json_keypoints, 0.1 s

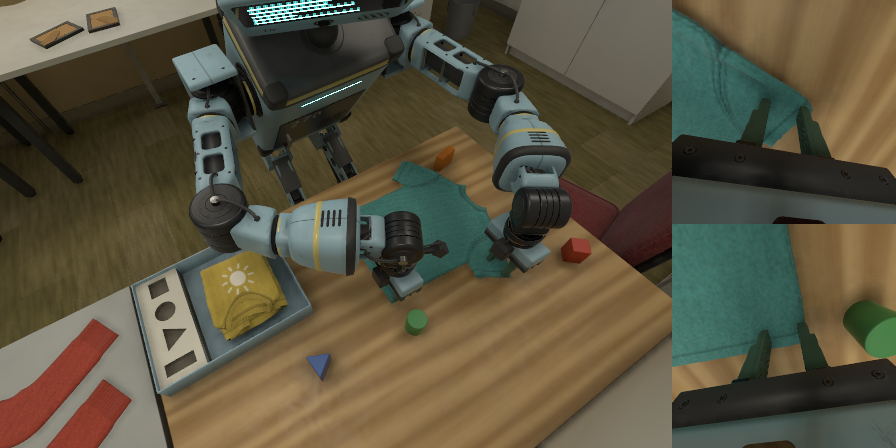R 604 -114 766, 0 0 -100, 100 -7 0, 33. L 686 119 768, 0 1 -100, 100 -6 0, 33. Base. Camera 813 -335 1456, -51 25 -83, 52 85 -6
{"right": {"points": [604.1, -115.0, 886.3, 577.3, -112.6, 766.4, 630.2, -116.2, 766.2]}, "left": {"points": [685.5, 117.7, 888.1, 712.4, 117.3, 768.2, 659.2, 120.3, 768.1]}, "base": [0.0, 0.0, 0.000]}

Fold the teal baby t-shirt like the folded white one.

{"right": {"points": [604.1, -114.9, 883.0, 577.4, -112.6, 763.1, 630.2, -116.1, 762.9]}, "left": {"points": [685.6, 117.6, 885.0, 712.3, 117.3, 765.0, 659.2, 120.3, 764.9]}, "base": [0.0, -0.1, 0.000]}
